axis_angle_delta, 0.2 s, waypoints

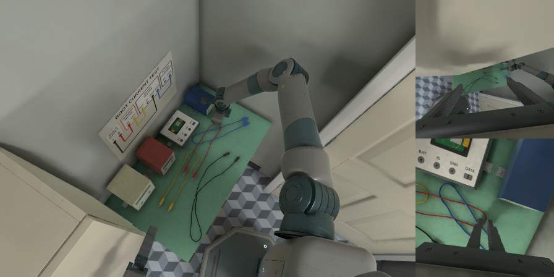R 346 -694 23, 2 0 -100, -16 -99 0, 16. L 451 -47 480, 7 -65 -76, -21 -75 62, 128. Base. Camera 301 -71 1311, 6 -38 -92, -98 -22 3

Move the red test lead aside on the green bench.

right position: 0.6 -0.1 -0.8; rotation: -0.93 0.12 0.35 0.6
left position: 0.0 0.0 0.0; rotation: -0.91 0.18 -0.37 0.1
base: 0.0 0.0 0.0
